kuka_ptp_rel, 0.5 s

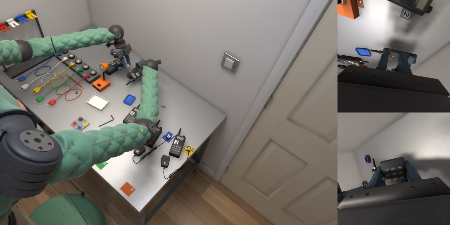R joints 47 -1 -61 52 -114 44 30, 907 265 56, 24 66 -72, 13 -75 -65, 58. L joints 36 38 -40 81 -113 82 -59, 838 312 103, 2 -35 -94, 99 14 -3, 27. Torso joints 890. Base. Camera 84 -633 1256, 47 36 -80, 69 -72 9

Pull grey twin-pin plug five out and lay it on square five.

R: PTP_REL {A1 0.35, A2 -0.05, A3 -0.73, A4 0.02, A5 -1.26, A6 0.34, A7 1.17}
R: GRIP(47.0)
L: PTP_REL {A1 -0.14, A2 0.44, A3 -0.30, A4 1.28, A5 -0.64, A6 0.23, A7 1.06}
L: GRIP(15.6)
